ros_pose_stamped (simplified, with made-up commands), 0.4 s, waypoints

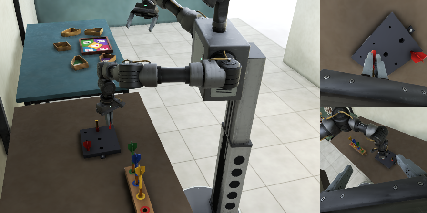R 404 -131 535, 38 69 -61, 87 -49 -1, 110. L 564 52 113, 0 0 -100, 75 66 0, 7. Base. Camera 452 1421 1077, -8 -84 -54, -100 9 2
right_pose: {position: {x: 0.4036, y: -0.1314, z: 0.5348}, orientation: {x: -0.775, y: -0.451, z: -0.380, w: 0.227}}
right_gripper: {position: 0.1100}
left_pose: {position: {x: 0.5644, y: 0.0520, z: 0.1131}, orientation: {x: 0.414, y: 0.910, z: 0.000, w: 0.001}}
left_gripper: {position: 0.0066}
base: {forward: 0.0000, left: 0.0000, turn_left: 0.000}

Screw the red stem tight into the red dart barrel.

right_pose: {position: {x: 0.4036, y: -0.1324, z: 0.5342}, orientation: {x: -0.776, y: -0.450, z: -0.380, w: 0.227}}
left_pose: {position: {x: 0.6104, y: 0.0161, z: 0.1531}, orientation: {x: -0.043, y: 0.999, z: 0.000, w: 0.001}}
left_gripper: {position: 0.0004}
base: {forward: 0.0001, left: 0.0000, turn_left: 0.000}
